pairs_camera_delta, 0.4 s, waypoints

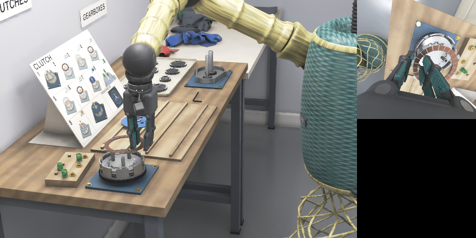R -100 59 1617, 0 91 41, -96 -11 25, 25. Base. Camera 793, -3 -92 -39

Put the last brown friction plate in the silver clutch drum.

position x=-10 y=+13 z=-13 rotation rx=-0.4 ry=-0.3 rz=+0.7 grip=-24 | base forward=+0 left=+0 turn_left=+0.0
